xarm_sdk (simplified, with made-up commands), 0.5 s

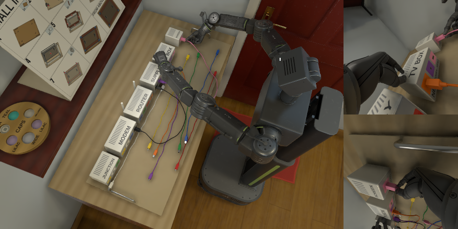R 584 -414 53, 66 75 -4, -4 -2 -100, 0, tips 12 35 104, 15 49 106, 5 38 53, -9 36 47, -18 35 43. L 665 -203 94, 31 -36 -88, -56 68 -47, 0, tips 13 -32 102, 13 -51 106, 5 -36 62, -8 -34 56, -18 -33 50. Base. Camera 298 655 1397, 13 -39 -91, -93 -37 3
right.set_servo_cartesian([584.2, -414.3, 53.3, -92.6, 0.9, -41.5])
right.set_gripper_position(0)
right.move_thumb(12.5, 35.1, 103.8)
right.move_index(15.1, 49.4, 105.8)
right.move_middle(5.3, 37.6, 52.7)
right.move_ring(-8.8, 35.6, 47.1)
right.move_little(-18.3, 35.3, 42.8)
left.set_servo_cartesian([665.5, -202.6, 94.4, -151.6, 0.4, -140.3])
left.set_gripper_position(0)
left.move_thumb(12.6, -32.0, 102.4)
left.move_index(13.4, -51.2, 105.9)
left.move_middle(4.8, -36.3, 62.4)
left.move_ring(-8.3, -33.7, 55.6)
left.move_little(-17.7, -32.9, 50.2)
base.move(0.0, 0.0, 0.0)

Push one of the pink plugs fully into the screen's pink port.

right.set_servo_cartesian([586.3, -417.1, 51.5, -92.4, 1.1, -41.6])
right.set_gripper_position(90)
right.move_thumb(12.8, 23.3, 105.0)
right.move_index(12.7, 54.9, 105.5)
right.move_middle(5.3, 36.4, 61.7)
right.move_ring(-8.7, 34.4, 52.2)
right.move_little(-18.5, 34.0, 47.7)
left.set_servo_cartesian([661.4, -205.8, 106.1, -151.9, -0.1, -140.5])
left.set_gripper_position(291)
left.move_thumb(17.5, -3.9, 106.1)
left.move_index(13.4, -52.1, 106.1)
left.move_middle(4.7, -36.2, 62.3)
left.move_ring(-8.5, -34.2, 55.8)
left.move_little(-17.4, -33.0, 50.3)
base.move(0.0, -0.1, 0.0)
